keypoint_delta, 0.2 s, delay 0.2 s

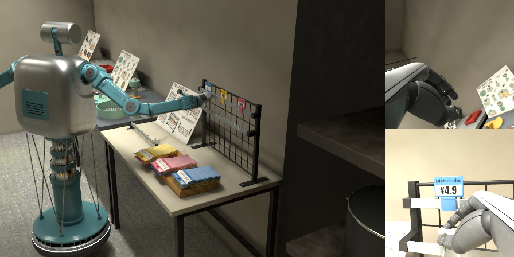R 56 699 2136, 0 57 82, 87 -40 28, 2, tips 15 34 124, 16 57 125, 6 45 63. L -1000 674 2806, 35 58 74, -25 82 -52, 13, tips 15 -33 124, 22 -61 126, 4 -61 125. Base. Camera 1005, 0 37 93, 100 0 0

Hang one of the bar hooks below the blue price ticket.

R504505502497503498491509495t500514495i502489496m500499501 L500500500499504497501497502t500499500i500499500m500500500 B500500500
